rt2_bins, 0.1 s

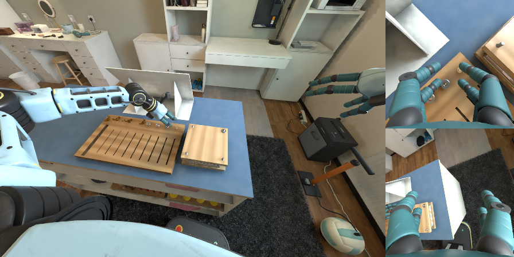R 554 -283 1092, 51 27 -82, -7 -93 -35, 112, tips 19 -66 131, 19 66 131, -19 66 131, -19 -66 131. L 533 266 865, 40 -31 -86, -60 -80 1, 32, tips 18 24 131, 19 -24 131, -19 -24 131, -19 24 131. Base. Head 17 50. Camera 127 23 1331, 62 19 -76, 29 -96 0

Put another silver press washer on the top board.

0 128 128 128 128 128 128 0 128 128 128 128 128 128 128 128 128 128 128 128 128 128 128 128 128 128 181 128 128 128 128 128 128 128 128 128 128 128 128 128 128 128 128 128
